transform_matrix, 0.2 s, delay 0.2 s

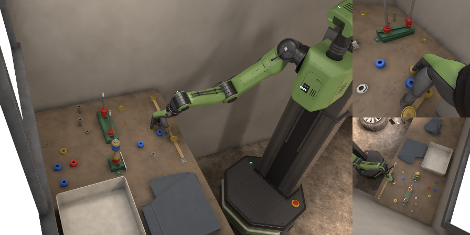R 591 -390 827, 17 25 -95, 16 -96 -22, 61, tips 15 -6 125, 15 98 126, 6 44 74, -10 40 66. Base. Camera 1350 406 2109, -50 -46 -73, -76 64 11
matrix: 0.972 0.159 0.172 0.591 0.114 -0.962 0.248 -0.390 0.205 -0.221 -0.953 0.827; gripper: 0.061; thumb: 0.015 -0.006 0.125; index: 0.015 0.098 0.126; middle: 0.006 0.044 0.074; ring: -0.010 0.040 0.066
base: 0.000 0.000 0.000

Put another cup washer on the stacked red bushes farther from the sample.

matrix: 0.925 0.362 0.115 0.611 0.320 -0.905 0.279 -0.345 0.205 -0.221 -0.953 0.826; gripper: 0.063; thumb: 0.015 -0.005 0.124; index: 0.016 0.101 0.124; ring: -0.010 0.041 0.066
